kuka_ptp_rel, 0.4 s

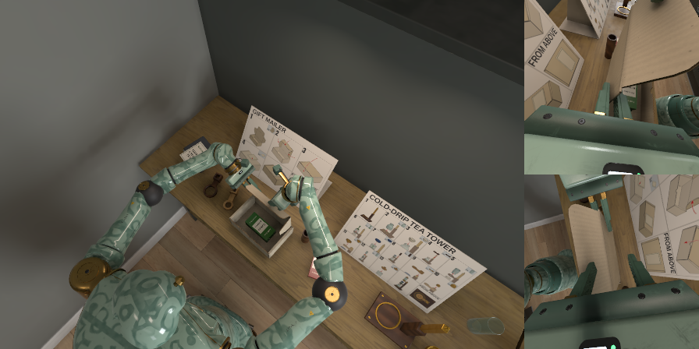R joints 110 29 -86 75 -100 94 -60, 605 -92 261, 8 42 -90, 98 -19 0, 57. L joints 89 16 -77 50 -77 86 -103, 618 6 162, -16 -80 -57, -98 20 0, 9. Torso joints 253. Base. Camera 221 -277 1280, 38 24 -89, 48 -88 -3

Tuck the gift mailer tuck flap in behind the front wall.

R: PTP_REL {A1 -4.41, A2 2.45, A3 -0.40, A4 6.93, A5 -2.21, A6 -5.30, A7 5.39}
R: GRIP(47.8)
L: PTP_REL {A1 -1.38, A2 4.44, A3 0.38, A4 5.44, A5 0.08, A6 -1.09, A7 1.05}
L: GRIP(44.0)
